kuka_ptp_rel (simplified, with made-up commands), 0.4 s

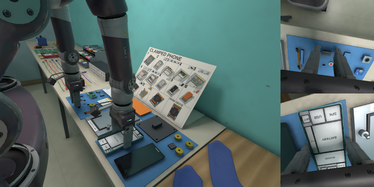R joints -19 28 25 112 1 15 21, 369 -84 21, 0 0 -100, 6 100 0, 77. L joints 7 16 32 126 0 5 -7, 307 220 33, 0 0 -100, 1 100 0, 32. Torso joints 670. Base. Camera 137 -439 421, 58 67 -46, 78 -62 8

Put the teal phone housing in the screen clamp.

R: PTP_REL {A1 -0.29, A2 -1.63, A3 -0.91, A4 0.59, A5 -0.13, A6 1.93, A7 0.42}
R: GRIP(72.0)
